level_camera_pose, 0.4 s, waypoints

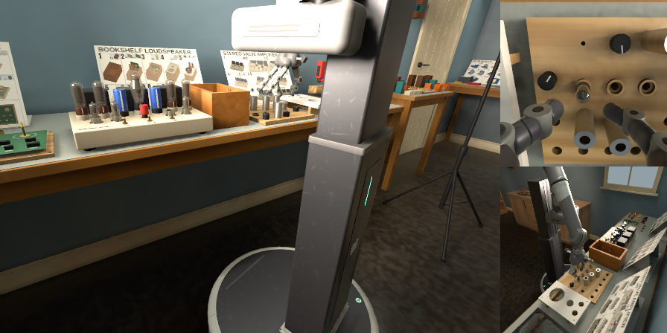R 167 159 1198, 1 100 -1, -85 0 -53, 45, tips 0 -35 176, 30 124 158, 0 33 178, -30 124 157. Base. Camera 1086, 1 41 91, 100 -4 0
R542540550501600499415500447045t500500500i500500500m500500500r500500500 B500500500

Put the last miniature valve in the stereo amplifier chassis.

R542549549501600499415500447036t500504500i500501499m500496500
